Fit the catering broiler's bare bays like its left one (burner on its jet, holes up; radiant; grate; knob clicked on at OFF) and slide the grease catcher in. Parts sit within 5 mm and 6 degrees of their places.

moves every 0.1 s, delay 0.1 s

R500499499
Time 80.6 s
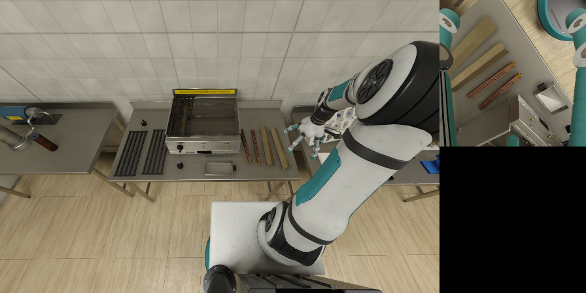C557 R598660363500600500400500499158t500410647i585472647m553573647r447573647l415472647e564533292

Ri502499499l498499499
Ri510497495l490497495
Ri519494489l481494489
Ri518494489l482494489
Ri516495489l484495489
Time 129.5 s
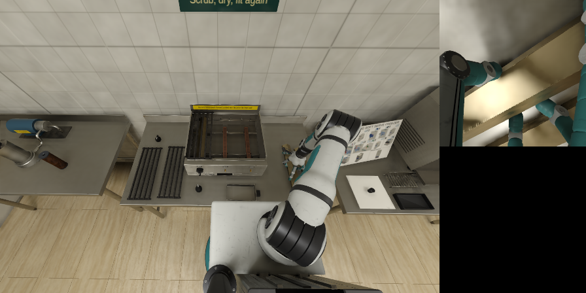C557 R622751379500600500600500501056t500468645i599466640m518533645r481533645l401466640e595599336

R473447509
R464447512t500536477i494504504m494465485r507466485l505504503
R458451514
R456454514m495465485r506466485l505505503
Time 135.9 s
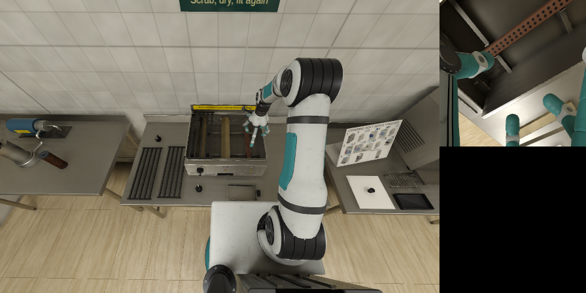C557 R559690401500600501600500502075t500455646i611464631m527537647r473537647l387464629e554555328

R559506481500499499500
R558509480500499499500
R556514480500499500500
R555519481500499500500
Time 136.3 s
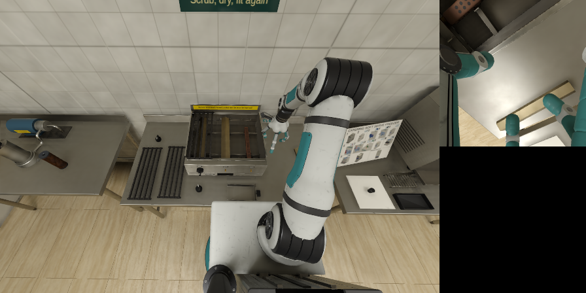C557 R585694393500600501600500504075t500455646i611464631m527537647r473537647l387464629e567556326

R554523482
R553526482500499499500
R551530483
R548533483500499500500
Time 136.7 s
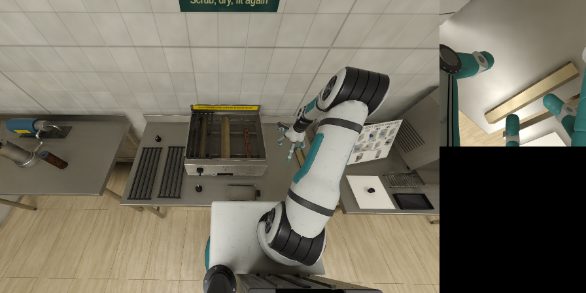C557 R608706386500600501600500505075t500455646i611464631m527537647r473537647l387464629e581564327

R546535484
R546537484500499499500
R545537484500499499500
R545537484
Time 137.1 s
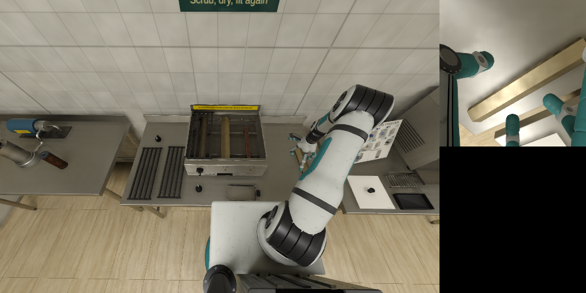C557 R628723379500600500600500507075t500455646i611464631m527537647r473537647l387464629e595578329

R544536485500499499500
R541534486
R532527489
R521518492
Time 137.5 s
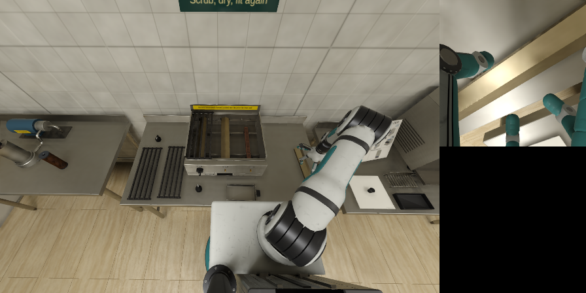C557 R646738374500600500600500508075t500455646i611464631m527537647r473537647l387464629e605594327

R510508495
R502501498
R499498499500500500500
hold
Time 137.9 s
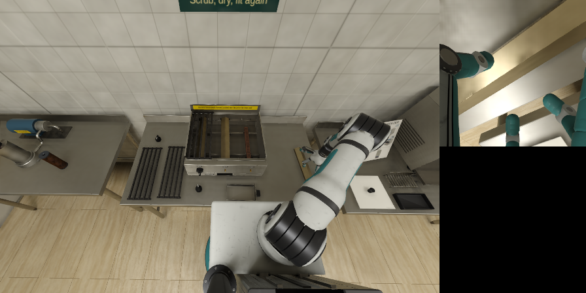C557 R649740373500600500600500508075t500455646i611464631m527537647r473537647l387464629e607597326

hold
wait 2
R498498500
hold
hold
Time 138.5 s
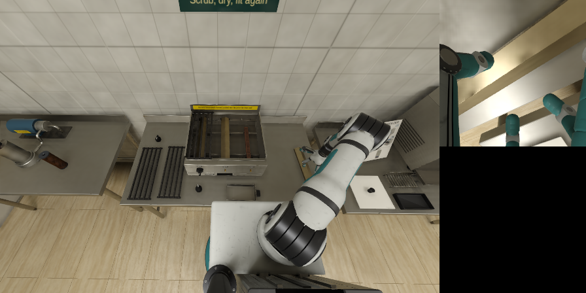C557 R649740373500600500600500508075t500455646i611464631m527537647r473537647l387464629e607597327

hold
R498508499
R498518499
R499520499500499500500
R500518499
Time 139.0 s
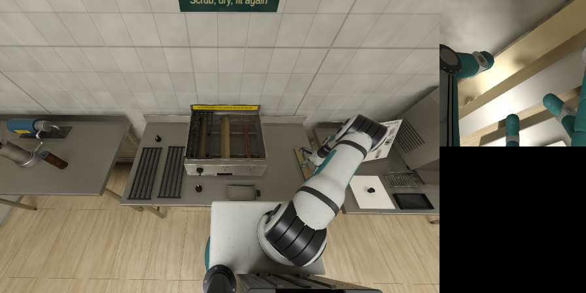C557 R648745373500600500600500508075t500455646i611464631m527537647r473537647l387464629e608602327

R499517499
R499516499
R499514499
R499513499t500501500m499499500r501499500
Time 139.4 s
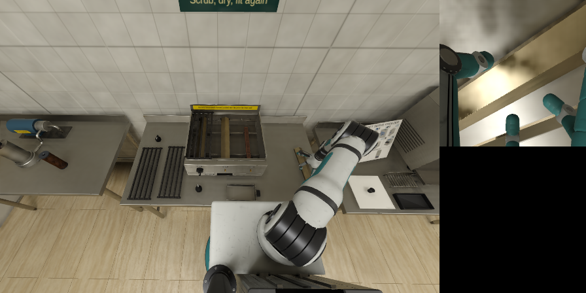C557 R648753373500600500600501509075t500455646i611464631m527537647r473537647l387464629e608609328

R500508500t500505500m497496500r503496500
R499503499t500508500m495493500r505493500
Rt500510500m493491500r506491500
Rt500510500m493491500r507491500
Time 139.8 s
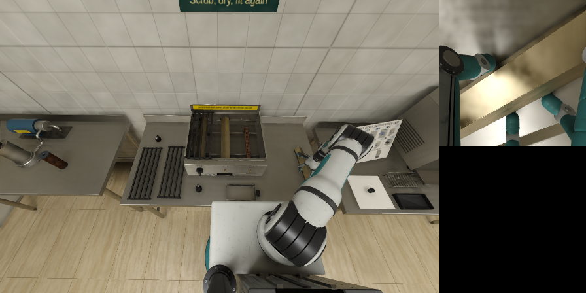C557 R649756373500600500600500509065t500460647i611464631m524533647r476533646l387464629e608611328

Rt500510496i501500499m495494497r505494497l502500502
Rt500525487i498501502m488483490r512483490l505501505
Rt500537476i495502504m481473482r519473482l506501505
Rt500537477i494502505m483472483r517472483l506502505
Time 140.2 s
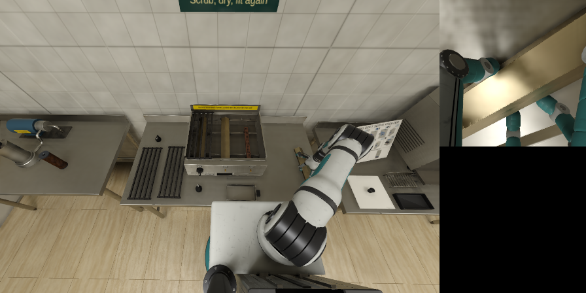C557 R648756373500600500600500509056t500464646i609465632m519530645r481530645l390464631e608611328

R500497499t500538476i494502505m485470483r515470483l506502505
R499486499t500537477i494502505m486469484l506502505
R496472501i494502505m487469484r513469484l506502505
R488457505l506502505
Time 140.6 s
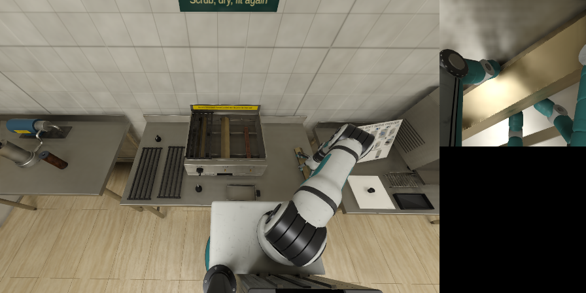C557 R648753373500600500600500509054t500465645i605466636m517530645r483530644l395465636e607606328

R478448509500501500500m488468483r512469484
R469448513
R463452515500501500500m489468483r511468483
R461454516
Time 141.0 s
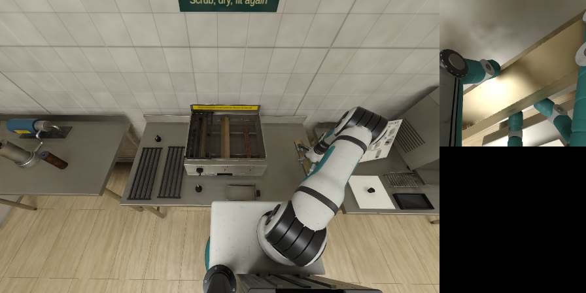C557 R638733377500600500600500508054t500465645i604465637m517530645r483530645l396465637e599585329

R461453517
R461453516500501501500t500538476m490467484r510468484
R462454516
R461456517
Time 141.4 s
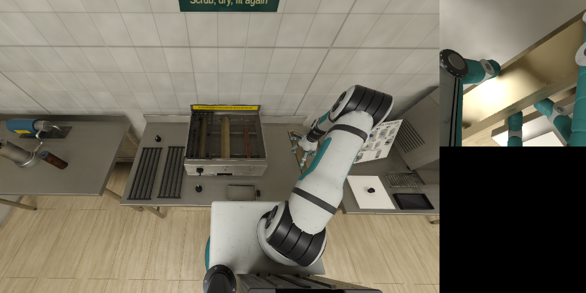C557 R621713385500600501600500506054t500465645i604465637m517530645r483530645l396465637e586569328

R458458518500501500500m491467484r509468484
R454464519
R451472521500501501500
R448482523500501501500t500538477m493467484r508467484
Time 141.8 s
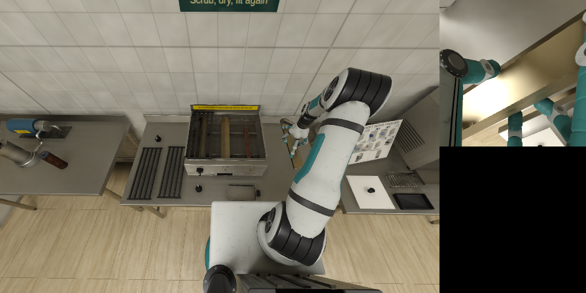C557 R602696393501600501600499505054t500465645i604465637m517530645r482530645l396465637e574560327

R447490524500501500500
R446499523500501500500
R446507523500502501500t500538476m494467484r507467484
R447512523
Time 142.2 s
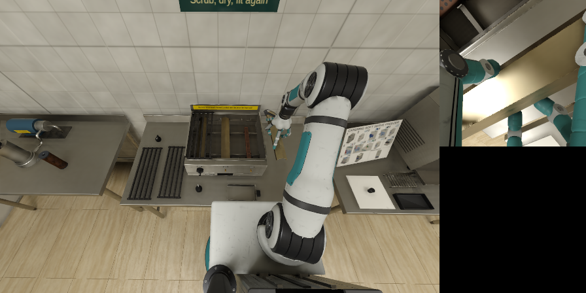C557 R578694403501600500600499503054t500465645i603465637m518530645r482530645l396465637e562562332

R448515522r506467484
R449517522500501500500
R454519520m495467485r505467485
R470522512501501501500
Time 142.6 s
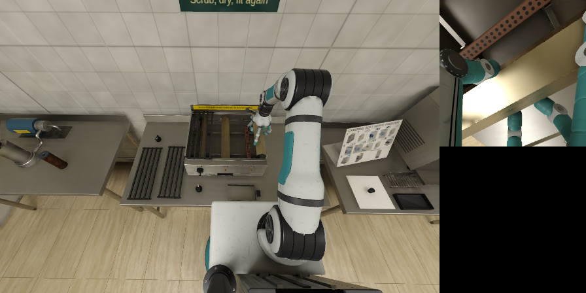C557 R555702413501600499600499501054t500465645i603465637m518530645r482529645l396465637e551571339

R487521505m496466484r504467485
R498512501
R501502499
Rm497466484r503467485
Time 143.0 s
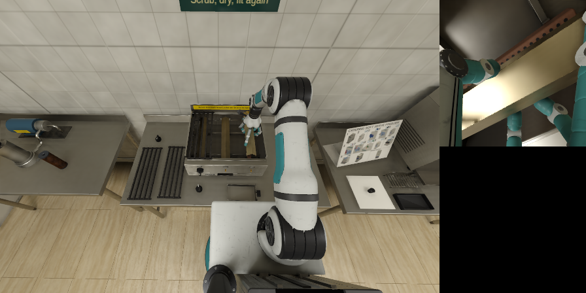C557 R549710415500600500600500500054t500465645i603465637m518530645r482529645l396465637e549576341

hold
hold
Rm498466485r502467485
R502498499
R503498499
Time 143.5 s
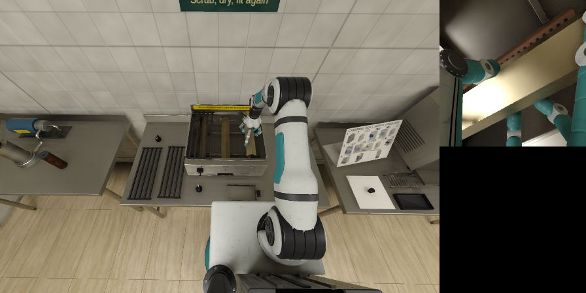C557 R549710415500600500600500500054t500465645i603465637m518529645r481529645l396465637e549576341

Rm499466485r501467485
hold
hold
R501508499500499500500m500466485
R501517500500499499500m501466485r500467485
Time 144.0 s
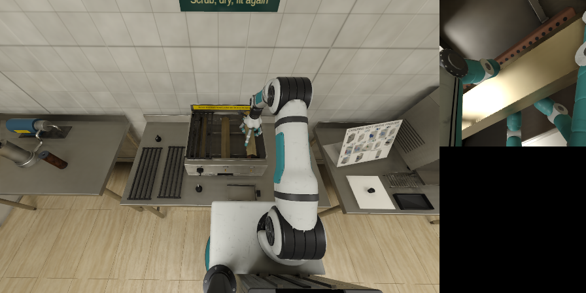C557 R549710416500600500600500501054t500465645i603465637m518529645r481529645l396465637e550577342

R501522499
R501520499
R501518499m502465485r499467486
R501515499500500500500
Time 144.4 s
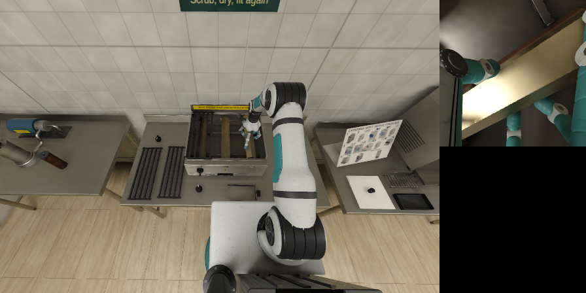C557 R549720416501600500600499501054t500464645i603465637m519529645r481529645l396465637e549584345

R501511499
R500509499t500531484i498502502m500473490r501474490l502502502
Rt500511496i499501501m498492498r502492498l501501501
R501501498t500499500i500501500m501500500r499500500l501500500
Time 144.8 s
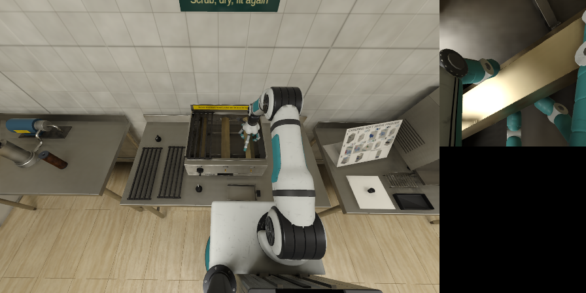C557 R549725416501600500600499501054t500464645i604464637m519529645r482529645l396464636e549588346

Ri500501500m501500500r499500500
Rt500499500m501500500r499500500
Ri501500499m501500500r499500500l498500499
Rt500498500i502500499m503501500r497501500
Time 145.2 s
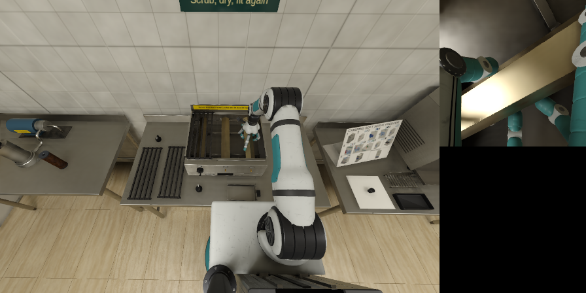C557 R549725416501600500600499501059t500462646i603465638m519532646r481532646l397464637e549588346

Rt500493500i504500497m507505500r493505500l497501499
Rt500492500i505500496m509506500r491506500l492500494
Rt500495501i509500492m506504501r494505501l494502496
R501497498i510500492r498502501l495502496
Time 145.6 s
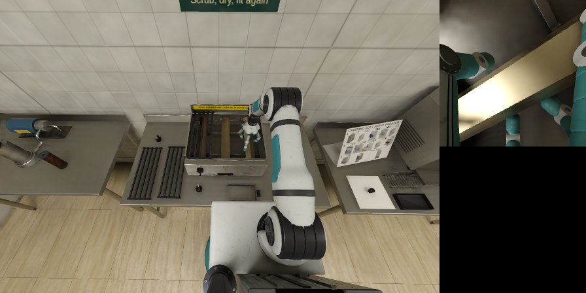C557 R549725416501600500600499501075t500454646i604464636m527537646r473537646l391464632e549588346

R501484498l496500496
R501469499l497498497
R501453499i504498496
R500444499i502498498
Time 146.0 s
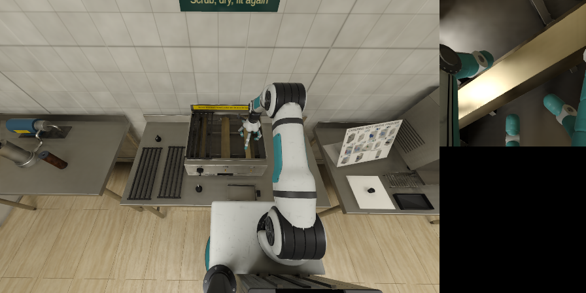C557 R549713416501600500600499501076t500454647i612464630m528537647r473537647l389464631e549578342

R500451499i501499499
R501467499
R501484499
R501494499
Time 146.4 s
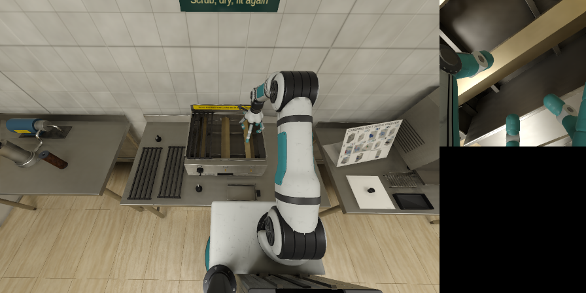C557 R549698416501600500600499501076t500454647i613463629m528537647r473537647l387463629e549569338

hold
hold
hold
B500505500
B500513500
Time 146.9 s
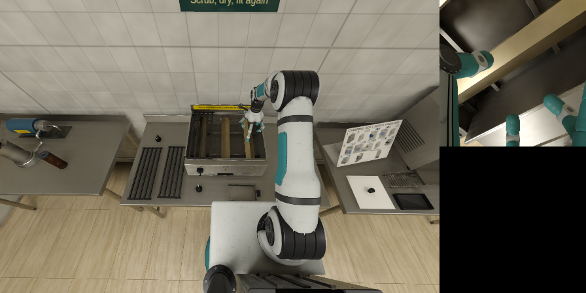C557 R549698416501600500600499501076t500454647i613463629m528537647r473537647l387463629e549569338

B500522500
B500531500
B500540501
B500546501
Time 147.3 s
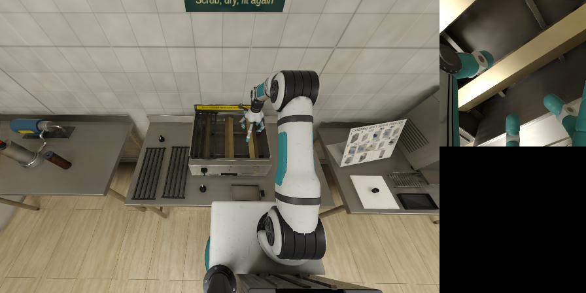C557 R549698416501600500600499501076t500454647i613463629m528537647r473537647l387463629e546569338

B501552500
B501557500
B501561501
B500563501
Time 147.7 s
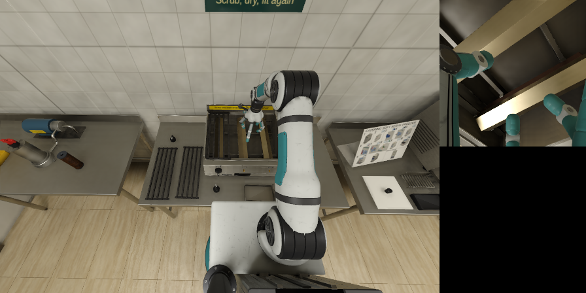C557 R549698416501600500600499501076t500454647i613463629m528537647r473537647l387463629e545569338

B500563500
B500563500
B501562501
B501559501
